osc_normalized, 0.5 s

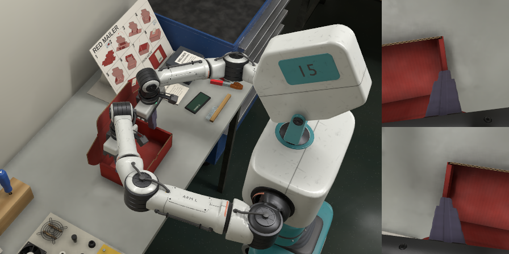R 555 -107 88, 1 -12 -99, 0 99 -12, 0. L 554 109 88, 0 12 -99, -1 99 12, 0. Base. Camera -9 868 1477, 25 -58 -78, -89 -46 6

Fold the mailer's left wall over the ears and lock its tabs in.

[-0.012, -0.048, 0.065, 0.009, -0.007, 0.002, 0.38, -0.007, 0.036, 0.074, -0.007, -0.004, 0.014, 0.38, 0.000, 0.000, 0.000]
